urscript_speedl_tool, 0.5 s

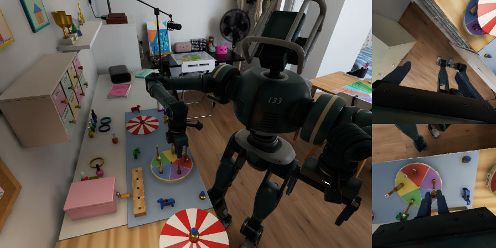R -35 592 625, 0 100 0, 36 0 -93, 15. L 325 476 312, 0 100 0, -70 0 71, 110. Base. Camera 744, 0 58 82, 100 1 0

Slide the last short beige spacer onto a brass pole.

speedl(in_tool([0.000, 0.000, 0.056, 0.01, -0.01, 0.00]), a=5) # right
rq_move(255) # right
speedl(in_tool([0.000, 0.000, 0.000, 0.00, 0.00, 0.00]), a=5) # left
rq_move(0) # left
set_base([0.000, 0.000, 0.000])
